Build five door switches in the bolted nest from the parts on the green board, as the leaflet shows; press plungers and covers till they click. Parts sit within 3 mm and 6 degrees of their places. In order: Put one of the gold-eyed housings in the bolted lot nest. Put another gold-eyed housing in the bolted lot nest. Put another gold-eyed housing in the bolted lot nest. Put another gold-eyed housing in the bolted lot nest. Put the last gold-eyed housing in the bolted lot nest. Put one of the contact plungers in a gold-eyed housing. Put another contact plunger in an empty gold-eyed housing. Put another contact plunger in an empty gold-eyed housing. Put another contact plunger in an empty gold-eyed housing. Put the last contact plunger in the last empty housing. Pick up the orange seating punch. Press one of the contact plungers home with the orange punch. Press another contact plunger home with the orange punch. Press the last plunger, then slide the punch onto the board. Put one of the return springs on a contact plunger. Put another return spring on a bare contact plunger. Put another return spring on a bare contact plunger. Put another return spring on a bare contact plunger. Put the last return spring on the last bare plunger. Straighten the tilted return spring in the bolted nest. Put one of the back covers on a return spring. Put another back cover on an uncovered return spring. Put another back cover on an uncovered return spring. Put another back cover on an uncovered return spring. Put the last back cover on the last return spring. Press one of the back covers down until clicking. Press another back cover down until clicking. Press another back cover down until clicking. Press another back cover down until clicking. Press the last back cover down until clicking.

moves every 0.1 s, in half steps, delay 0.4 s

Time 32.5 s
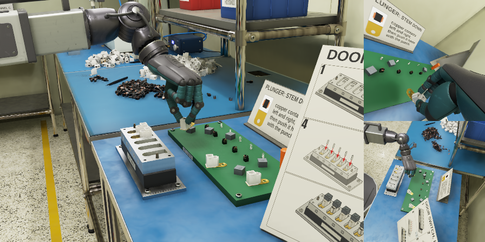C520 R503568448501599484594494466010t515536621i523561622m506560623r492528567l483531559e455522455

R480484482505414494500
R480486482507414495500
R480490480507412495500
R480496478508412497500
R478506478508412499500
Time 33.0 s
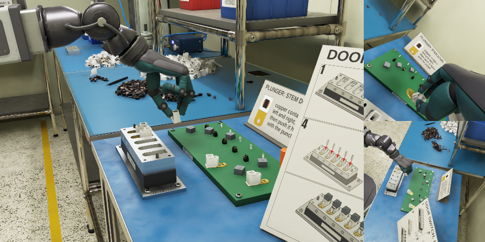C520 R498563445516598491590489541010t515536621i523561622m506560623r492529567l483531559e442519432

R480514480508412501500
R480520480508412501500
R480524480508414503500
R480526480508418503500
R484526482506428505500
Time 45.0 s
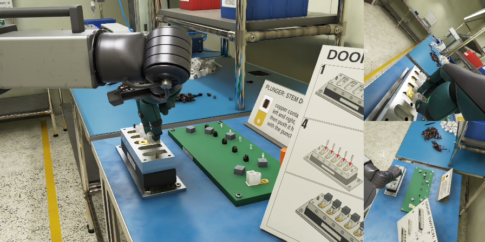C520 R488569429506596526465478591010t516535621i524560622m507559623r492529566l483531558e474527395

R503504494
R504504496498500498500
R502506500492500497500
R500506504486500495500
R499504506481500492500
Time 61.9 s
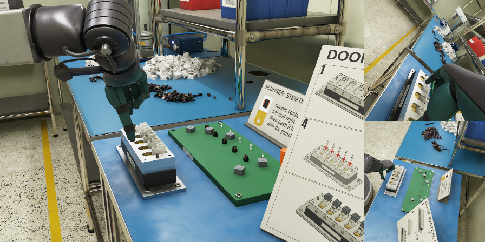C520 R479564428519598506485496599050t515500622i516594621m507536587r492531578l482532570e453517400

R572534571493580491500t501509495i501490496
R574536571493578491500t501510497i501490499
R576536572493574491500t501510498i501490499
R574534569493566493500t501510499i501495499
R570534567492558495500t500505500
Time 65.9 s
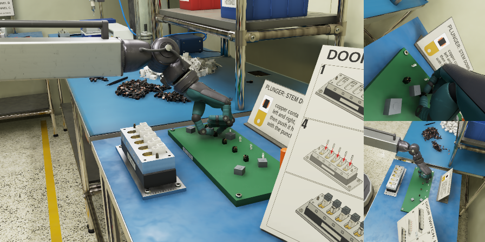C520 R522588467507594466598500520000t518537604i519558604m506536587r491531578l482532570e469539466

R498480498502498500500m500499496r500499496
R486472495500490500500m500499496r500499496l501500497
R471462489500478500500r500499496
R452458481500454502500
R438462476500434502500t500501500m500500499r500500498
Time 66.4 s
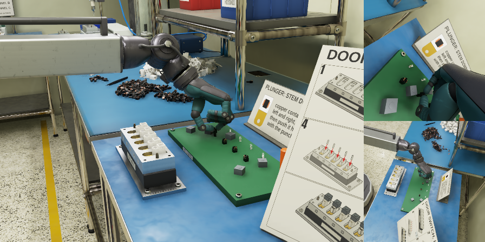C520 R522586467507594466598500520000t518537603i519557603m506534581r492530573l483531565e469537466

R436468474500424500500l501500501
R442470474502420500500
R446472475502420502500i500498499l500500502
R448474475500420502500m500501501r500501500
R448474477500420502500t500500499m500501502l500501503
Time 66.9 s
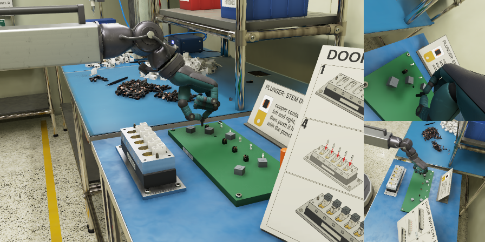C520 R513577464516594470587500549000t518538603i519557603m507533577r492529569l483531561e459529454

R446476475500420502500r500500501
R440488472502420502500m500500502
R438500472502424502500t500501499
R444506477500438504500t500502499i500497499m500500499r499500499
R456506480500456504500r499500498l501500499
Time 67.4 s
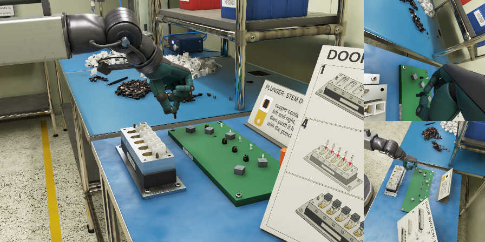C520 R498569458533593487534501594000t518537604i519557603m507534578r492530570l483531563e451522433

R475506488500476504500t500502499m500500498r500500497
R492504495500490502500i501497498
Rt500501499
R502500500500500502500i500498499m500500501r499500500l501500502
Rt500500499m500500503r499500502l500500503
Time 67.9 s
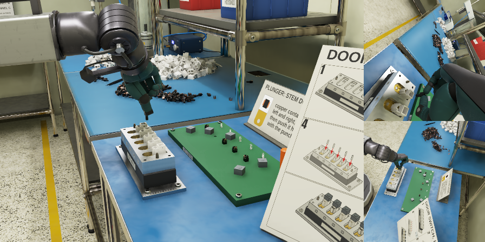C520 R484568453535593507477502597000t518537604i519557604m507534578r492530571l482531563e452521421

R502506500504502500500m500501504l500500504
R504514500506504501500t500499500r500501502
R504518500497502506500t500501500
R502518500489500511500
R502514500487500511500t500502499i500497499m500500499r500500498l501500500
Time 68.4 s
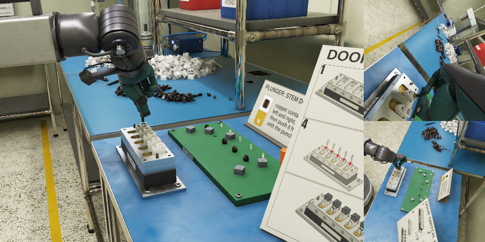C520 R482569453534594508472502596000t518537604i519557604m507533578r492530571l482531563e452522421

R502510500489500507500l501500499
hold
R502502502i501498499l501501501
Rt499500500m500500501r500500501
R504502502502500498500m500500502l500501502
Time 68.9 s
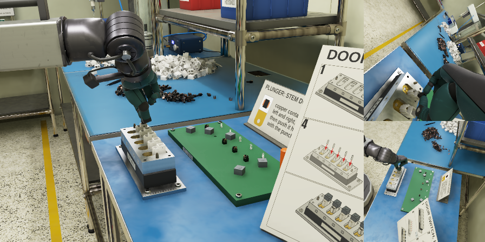C520 R483573453529596504474504596000t518537604i519557604m507534581r492531573l482531566e455524422

R502502500507500495500i500499499m500501503r500500501l500500502
R500502498511500493500t501500500r500500501l500500502
R500502496511500493500m500501502r500500501l500500502
R500502498509500495500r499500501
Rl501501502
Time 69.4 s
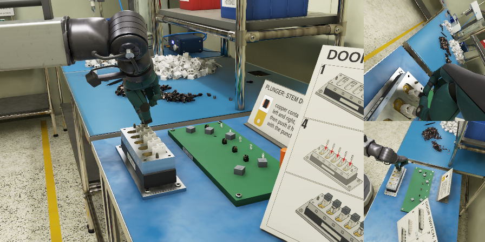C520 R483573453528596502474505596000t517537604i520556604m507534581r492530573l482532566e455524423

hold
hold
Rl501500500
Ri500500501l500500499
Rt500499500i500501500
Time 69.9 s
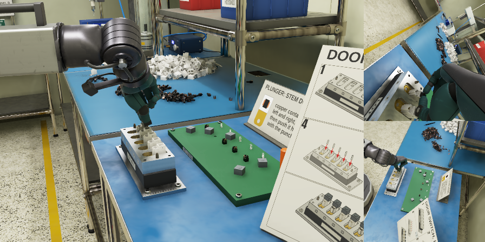C520 R483574453533594509474500597000t518537604i519557604m507535584r491531575l482531568e453526420

hold
Rt500498500i500501499l500500501
Rt500498500i500502500l500500501
Rt500496501i499503501
Rt500498500i499504501m500500501r500500501l501500502
Rm500501502l501501502
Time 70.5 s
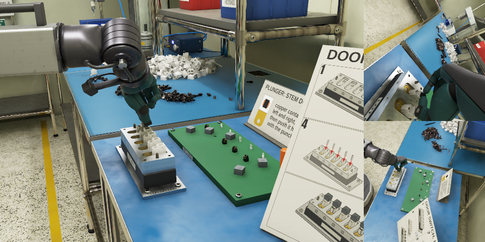C520 R483574453533594509474500596000t518536604i519558604m507535584r491531576l482532567e453526420

Rt500501499r500501502l501501502
R502498498m499501502l500501502
R500494498
R500488500
R502482500
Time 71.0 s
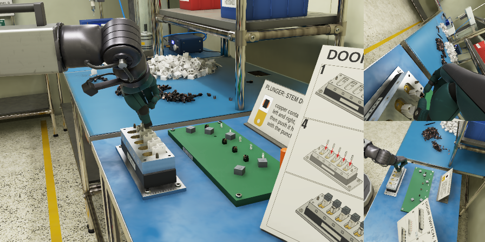C520 R483574453533594509474500596002t518533604i518562605m507536585r491531577l482532569e453526420

R520484502500514500500t500498500i500502500
R552492505500538500500
R574504507500560500500
R582510508500574500500
R578516507500580498500t499500500
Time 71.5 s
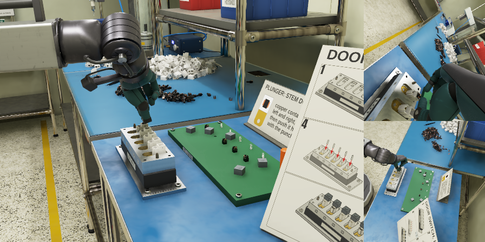C520 R483571453533594509474500597002t518533604i518563605m506537587r491532578l481532570e453524420

R575520509498582498500
R574522507498584498500
R574524507498584496500
R574526507498582496500
R578528507498580498500
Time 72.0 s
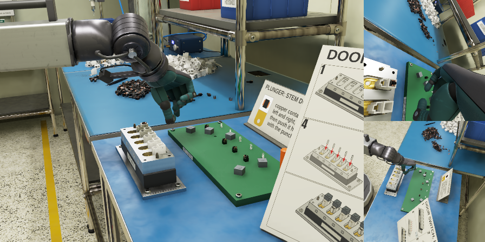C520 R502573454531594489532500595004t518531604i518564605m506537587r491532578l481532570e456525427

R574528507498570498500
R558528506498552496500
R536522503498532496500
hold
hold
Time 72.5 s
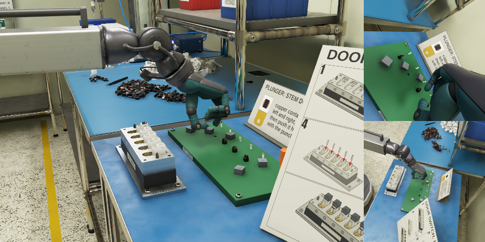C520 R520580455515594471587501549004t517531604i518564605m506537587r491532578l481532570e465530444

R500500498500500500500
hold
hold
R500508500500504500500
R500514498500508500500
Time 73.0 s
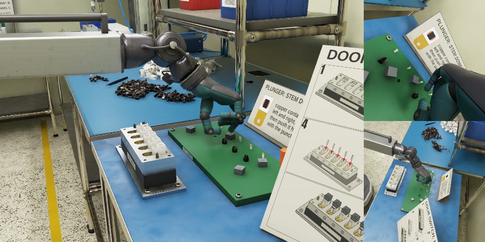C520 R526583455511594468595500531004t517531604i518564605m506537587r491532578l481532570e472534453

R502518498500508500500
R502518498
R500516500500502500500
R500514500
R500510500
hold
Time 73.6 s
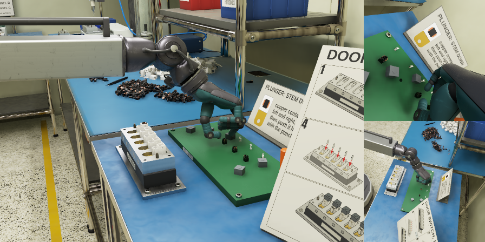C520 R526586455509594468596500527004t517531604i518564605m506537587r491532578l481532570e472536453

hold
Rt501502500i500498500
Rt500505500i500495499
hold
Ri501495499
Rt500502500
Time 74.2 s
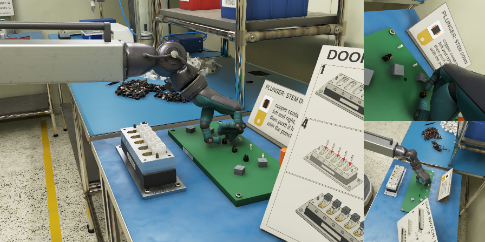C520 R526588455509594467596500527004t517531604i518564605m506537587r491532578l481532570e472539454

hold
Rt501499499i500499499l501500500
Rt501500498i500497498m500498496r500499496l501499497
Rl502499496
R502494500t500503499i500497499m501498496r500499496
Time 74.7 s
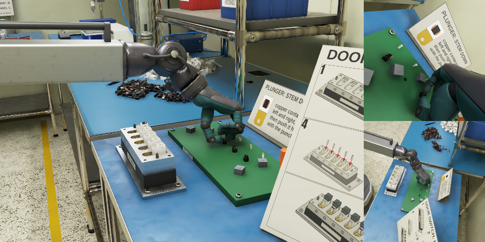C520 R526588455509594467596500527000t517536604i519558604m506537587r491532578l481532570e472539454

R502486500m501498496r500499496l501499496
R500480498m500498496r500499496
R496478498i501497498m500499496r500499496l501500497
R480468494m500499496r500499496
R461458488m500500497r500499496l501501498
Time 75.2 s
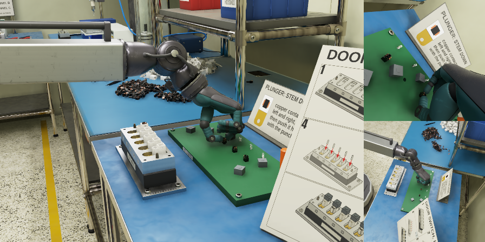C520 R526588455509594467596500527000t518536603i519557603m507535582r491531575l483531566e472539454

R434450480
R414450474500500502500
R402452471
R402456471498500504500m500500499r500500498
R400468470
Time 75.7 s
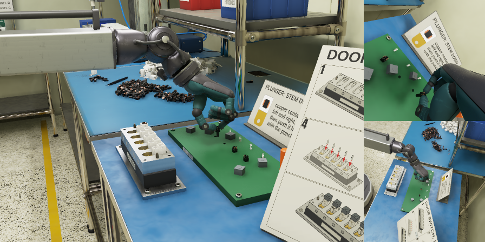C520 R521579454509594467596500527000t518537604i520557603m507533577r491529570l483531561e468532453

R404482471
R418496474
R440504480
R469504489
R490502497
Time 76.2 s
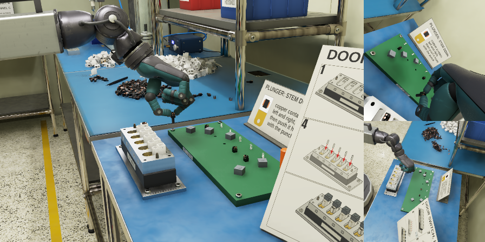C520 R495569446509594467596501527000t518537604i520557603m507533575r492529569l483531560e444522446

R502500500500500502500
hold
R502502500
R502508498500502500500
R502514498502504498500
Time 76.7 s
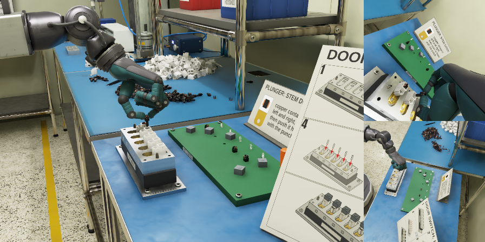C520 R484569443508594467596501527000t518537604i520557603m507533575r492529569l483531560e431522441

R502516498508504505500
R500516498511502513500
R502514498511500515500
R502510500507500511500
R502506500503500506500
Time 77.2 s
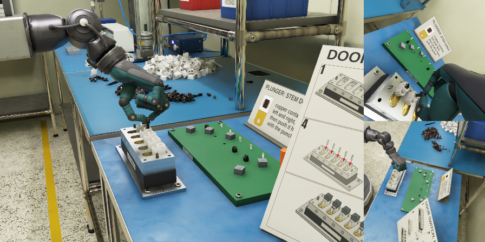C520 R484571443508594467597501525000t518537604i520557603m507533575r492529569l483531560e431523442

R504504498
R504502496500500500500
R504502498498500496500
R502502500495500491500
R500502500493500489500
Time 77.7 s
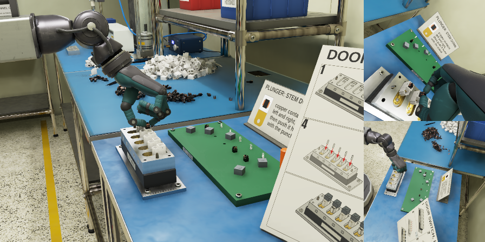C520 R484573443499596473596508525000t518537604i520557603m507533575r492529569l483531560e435523439

R498502500493500491500
R500500500495500491500
R500500500
hold
hold
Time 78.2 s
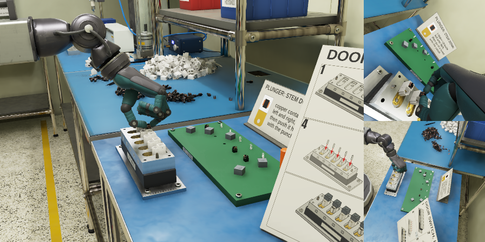C520 R485574443504595470597504525000t518537604i520557603m507533575r492529569l483531560e434525440

hold
Ri500498499r500500499
Rt501500500i500499500r500499500
Rt500499500i500501500r499500500
Rr500500499
Rt500498500i500501500r500500499
Ri500501500
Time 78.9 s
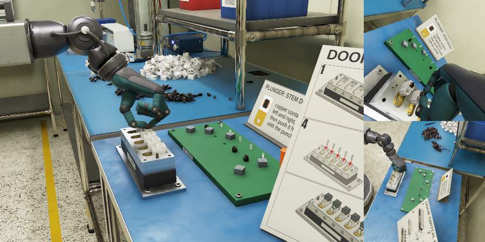C520 R484574443507595468597501525000t518537604i519557603m507533575r492529569l483531560e432526441

Rt500497500i500503500
Rm500500501r500500501l500500501
Rt499499500i499502500m500501506r500501503l500500504
Rm500502508r500502505l499500506
R502498500m500502508r500502505l499501505
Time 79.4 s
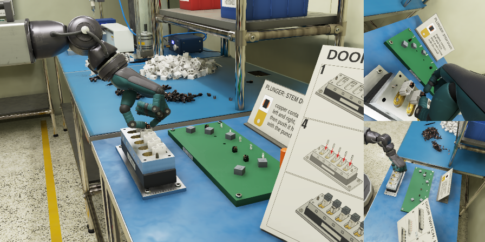C520 R484574443507595468597501525000t518535604i519559604m507533575r492529569l483531561e432526441

R502494500l499501504
R502488500m499501503r500501503l500501505
R502482498m499501502
R515484513500504500500t500498500i499502501l500500502
R540494542500510500500m500501501l500500501
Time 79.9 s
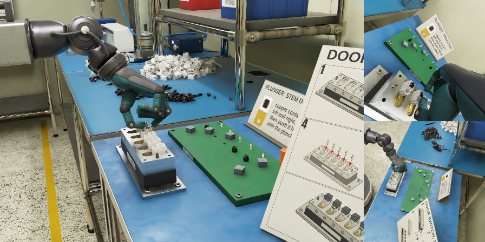C520 R485574443507595468597501525000t517533604i518562604m507535583r492531574l482531566e432526441

R562506568498516500500
R575516579498522500500
R577524582498526500500
R575530581500526498500
R573534579500526498500
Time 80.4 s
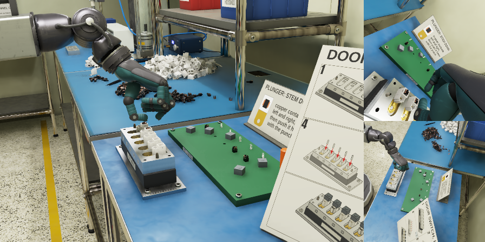C520 R488570446506595468598501522003t517532604i518563605m506536586r492532578l482532570e435523445

R571536577498524498500
R562534566498518498500
R546530549500512498500
R527522529500508498500
R511510511
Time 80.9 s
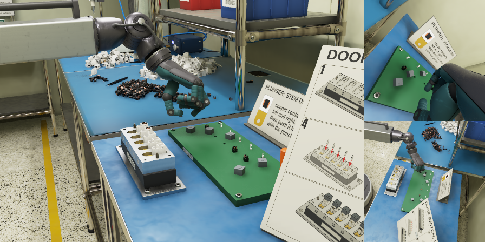C520 R507577467498594467600501499004t517531604i518564605m506536587r492532578l482532570e457528470

hold
hold
hold
R502506498502498500500
R502514498502496500500
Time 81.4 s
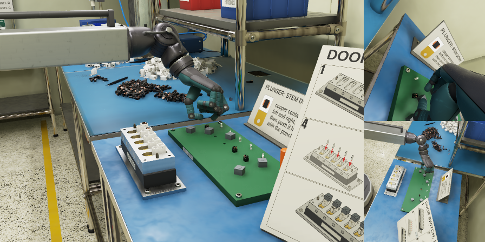C520 R517583479496594466599500488004t517531604i518564605m506536587r492532578l482532570e469534484

R500518498500496500500
R500518498
R500516498500498500500
R502514498
R500508498
